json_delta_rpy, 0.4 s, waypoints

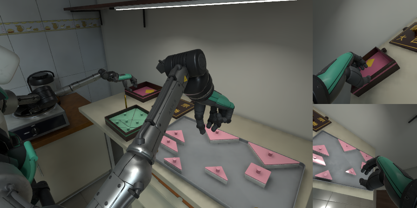R 533 -427 240, 0 0 -100, 99 -17 0, 18, tips 15 31 124, 24 63 125, 6 63 125, -10 40 66, -21 39 60. L 801 303 78, 43 -5 -90, -90 10 -43, 27, tips 15 -26 124, 21 -68 125, 4 -68 125, -12 -69 122, -27 -70 109. Base. Camera 156 -640 529, 60 66 -46, 73 -68 -3

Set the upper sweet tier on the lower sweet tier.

{"right": {"position": {"x": 0.2, "y": 0.2, "z": 0.1}, "grip": 0.19, "thumb": {"thumb_x": 0.1, "thumb_y": -0.1, "thumb_z": 0.0}, "index": {"index_x": 0.0, "index_y": 0.2, "index_z": 0.0}, "middle": {"middle_x": 0.8, "middle_y": 0.1, "middle_z": -0.7}, "ring": {"ring_x": 0.0, "ring_y": 0.0, "ring_z": 0.1}, "little": {"little_x": 0.3, "little_y": 0.0, "little_z": 0.1}}, "left": {"position": {"x": -1.7, "y": 1.6, "z": -35.6}, "thumb": {"thumb_x": 0.1, "thumb_y": 0.2, "thumb_z": 0.1}, "index": {"index_x": 0.0, "index_y": -0.1, "index_z": 0.0}, "middle": {"middle_x": 0.0, "middle_y": -0.5, "middle_z": -0.3}, "ring": {"ring_x": 0.0, "ring_y": -0.5, "ring_z": 0.0}, "little": {"little_x": 0.0, "little_y": 0.1, "little_z": 0.0}}, "base": {"forward": 0.0, "left": 0.2, "turn_left": 0.0}}
